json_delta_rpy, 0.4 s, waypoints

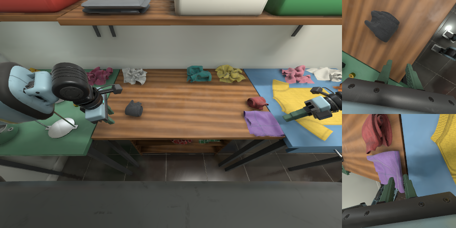R 491 -540 829, 1 61 -79, 7 -79 -61, 23. L 461 249 880, 17 1 -99, -95 -27 -17, 35. Base. Head 0 54. Camera 197 0 1270, 58 0 -81, 0 -100 0

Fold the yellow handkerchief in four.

{"right": {"position": {"x": 5.0, "y": -8.4, "z": 24.1}, "rotation": {"roll": -10.8, "pitch": -8.3, "yaw": 7.4}, "grip": 0.24}, "left": {"position": {"x": -0.2, "y": -0.3, "z": -0.1}}, "head": {"pan": -0.1, "tilt": -0.1}}
